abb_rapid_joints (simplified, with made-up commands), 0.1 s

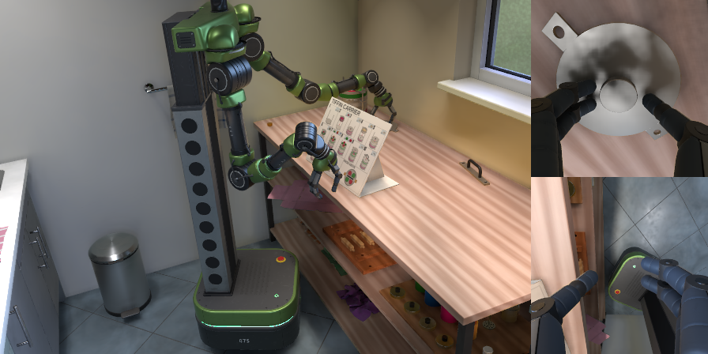R joints 31 -3 135 37 -108 135, 395 -337 901, -1 -1 -100, -83 -56 1, 48, tips 0 -33 146, 12 32 146, -12 32 147. L joints 31 41 54 27 -64 136, 680 528 805, 0 -1 -100, 99 -13 0, 52, tips 0 35 146, 12 -34 147, -12 -34 147. Torso joints 559. Base. Camera 419 -1885 1762, -13 88 -45, 99 10 -9
T_ROB_R: MoveAbsJ [31.2,-2.9,134.8,37.4,-108.3,134.6], v10, fine, tool0;
T_ROB_R: g_MoveTo 48.1;
T_ROB_R: Set_thumb [0.0,-33.3,145.5];
T_ROB_R: Set_index [11.5,32.1,146.5];
T_ROB_R: Set_middle [-11.5,31.9,146.8];
T_ROB_L: MoveAbsJ [31.0,40.5,53.9,26.7,-63.9,136.5], v10, fine, tool0;
T_ROB_L: g_MoveTo 51.7;
T_ROB_L: Set_thumb [0.0,34.9,145.6];
T_ROB_L: Set_index [11.5,-34.0,146.8];
T_ROB_L: Set_middle [-11.5,-33.7,146.7];
Set_torso [559.4];
Set_base [0.0,0.0,0.0];

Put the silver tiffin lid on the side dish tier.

T_ROB_R: MoveAbsJ [31.1,-2.9,134.8,37.4,-108.3,134.7], v10, fine, tool0;
T_ROB_R: g_MoveTo 48.7;
T_ROB_R: Set_thumb [0.0,-33.5,145.6];
T_ROB_R: Set_index [11.5,32.3,146.5];
T_ROB_R: Set_middle [-11.5,32.0,146.8];
T_ROB_L: MoveAbsJ [31.0,40.5,53.1,26.8,-63.1,136.1], v40, fine, tool0;
T_ROB_L: g_MoveTo 51.6;
T_ROB_L: Set_thumb [0.0,34.8,145.5];
T_ROB_L: Set_index [11.5,-34.2,146.7];
T_ROB_L: Set_middle [-11.5,-34.4,146.6];
Set_base [-0.1,-0.1,0.0];
